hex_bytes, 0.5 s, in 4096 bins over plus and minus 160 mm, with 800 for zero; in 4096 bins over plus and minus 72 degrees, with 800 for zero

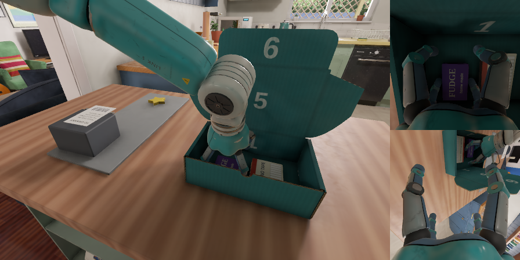R 382 86 274, -62 75 24, -24 -47 85, 126, tips 0 -73 123, 73 0 123, 0 73 123, -73 0 123. L 80 276 335, 16 91 39, 89 -30 34, 87, tips 0 51 123, 47 0 124, 0 -50 123, -50 0 123. Base. Head 20 31. Camera 1149, 0 52 85, 100 0 0

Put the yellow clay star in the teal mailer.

80080080080080080000080080080080080080080080080080080080085D86B6CB8008008003FD8008008008008008008008038027FC800802800800800800800
